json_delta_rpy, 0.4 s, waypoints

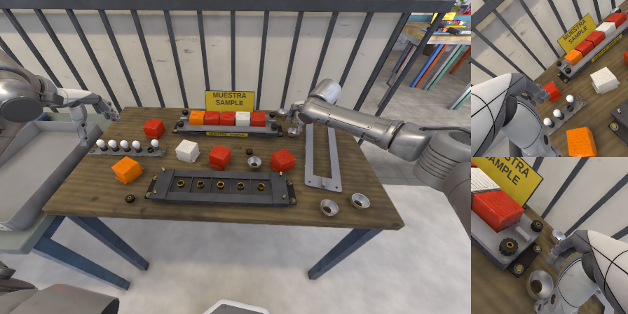R 831 -109 903, 0 0 -100, 95 31 0, 64, tips 12 12 134, 25 92 135, 6 93 135, -11 43 71. L 487 468 1068, 0 0 -100, -100 0 0, 104, tips 9 10 133, 25 -112 135, 7 -113 135, -11 -113 131. Base. Head 11 46. Camera 135 17 1408, 68 13 -72, 18 -98 0

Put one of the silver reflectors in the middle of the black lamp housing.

{"right": {"position": {"x": 1.2, "y": 0.9, "z": -4.8}, "grip": 0.60, "thumb": {"thumb_x": 0.3, "thumb_y": 0.4, "thumb_z": -0.2}, "index": {"index_x": 0.0, "index_y": -2.7, "index_z": -0.1}, "middle": {"middle_x": 0.0, "middle_y": -2.7, "middle_z": -0.2}, "ring": {"ring_x": 0.0, "ring_y": 0.2, "ring_z": -0.7}}, "left": {"position": {"x": -0.1, "y": -0.7, "z": -0.3}}}
